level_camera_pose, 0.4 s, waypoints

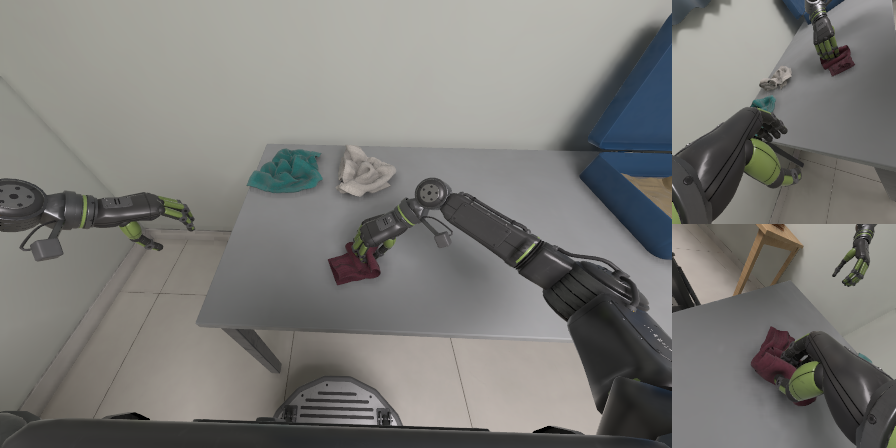R 92 545 346, -10 100 -2, -97 -10 -20, 12, tips 16 38 122, 21 65 125, 4 65 125, -12 61 122, -27 62 110. L -361 432 330, 16 98 12, -77 20 -61, 60, tips 15 -10 125, 21 -84 126, 4 -84 125, -12 -85 121, -28 -87 109. Base. Head 1 50. Camera 1332, 0 77 64, 100 0 0
R523636336490600498403490480012t500500500i500500500m500500500r500500500l500500500 L410608332516598512423520439060t500500500i500500500m500500500r500500500l500500500 B500500500 E500500

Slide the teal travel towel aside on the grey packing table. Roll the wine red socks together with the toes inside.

R523634336510600502403510480000t500508497i500494499m500497499l500501500 Lt500501500
